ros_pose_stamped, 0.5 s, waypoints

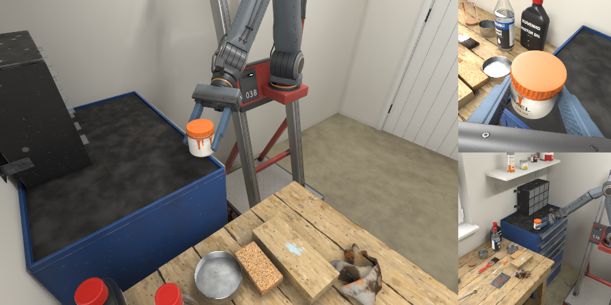R 336 -625 220, 44 -72 -53, -85 -52 0, 68. Camera 812 -882 593, -64 47 -61, 61 80 -3
pose: {position: {x: 0.3364, y: -0.6250, z: 0.2199}, orientation: {x: 0.762, y: -0.429, z: 0.422, w: 0.237}}
gripper: {position: 0.0682}

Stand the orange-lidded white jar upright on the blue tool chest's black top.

pose: {position: {x: 0.2048, y: -0.6972, z: 0.2136}, orientation: {x: 0.721, y: -0.493, z: 0.402, w: 0.274}}
gripper: {position: 0.0580}
